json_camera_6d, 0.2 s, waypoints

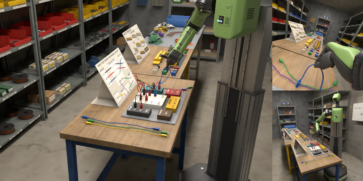R 216 -163 2168, -22 64 74, 33 -66 67, 0, tips 15 41 125, 17 50 125, 6 45 63, -11 43 56. Base. Camera 1676, 1 -92 -40
{"arm": {"position": [0.216, -0.163, 2.168], "rotation": [-0.918, -0.391, 0.064, 0.329, -0.663, 0.673], "gripper": 0.000, "thumb": [0.015, 0.041, 0.125], "index": [0.017, 0.050, 0.125], "middle": [0.006, 0.045, 0.063], "ring": [-0.011, 0.043, 0.056]}, "base": [0.000, 0.000, 0.000]}

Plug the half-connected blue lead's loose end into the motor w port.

{"arm": {"position": [0.215, -0.163, 2.171], "rotation": [-0.916, -0.395, 0.068, 0.337, -0.667, 0.665], "gripper": 0.000, "thumb": [0.018, 0.066, 0.114], "index": [0.021, 0.028, 0.115], "middle": [0.006, 0.044, 0.064], "ring": [-0.010, 0.042, 0.056]}, "base": [0.000, 0.000, 0.000]}
